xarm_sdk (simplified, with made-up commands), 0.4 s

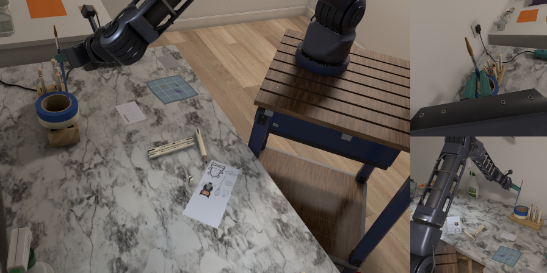R 775 588 1020, 86 -11 -50, -18 -98 -8, 8. Camera 211 1262 1565, 17 -71 -69, -93 -34 11
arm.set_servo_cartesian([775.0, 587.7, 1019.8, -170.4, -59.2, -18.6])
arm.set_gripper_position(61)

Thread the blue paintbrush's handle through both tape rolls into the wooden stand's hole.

arm.set_servo_cartesian([789.0, 584.3, 1017.5, -179.5, -66.9, -5.3])
arm.set_gripper_position(0)
